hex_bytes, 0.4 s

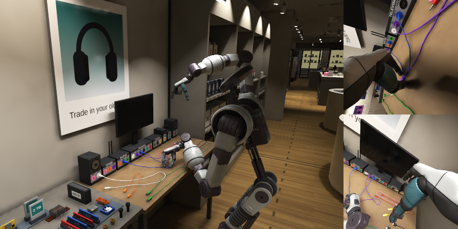R 67 326 1907, 0 100 0, -86 0 51, 85, tips 21 -14 152, 22 129 153, 8 55 93. L -26 815 1687, -14 78 -61, 99 12 -8, 8, tips 20 -38 153, 23 -80 155, 9 -54 93. Base. Camera 835, 0 24 97, 100 -1 0

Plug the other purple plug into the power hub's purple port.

800800800800800800479800800800800800800800800800817802819800800800E2D81F82B7FE7FE7FE7F4800800800800800800
